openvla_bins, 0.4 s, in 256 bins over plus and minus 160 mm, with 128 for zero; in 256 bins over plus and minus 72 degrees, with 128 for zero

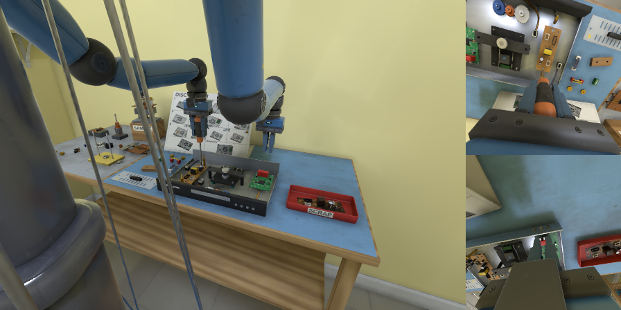R 134 -25 808, -1 90 43, 93 16 -33, 11. L -127 -85 811, -1 90 43, -96 -13 26, 29. Base. Camera 436, 1 -90 -43

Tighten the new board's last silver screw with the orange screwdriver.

128 128 128 128 128 128 30 128 128 129 129 51 92 0 128 128 128
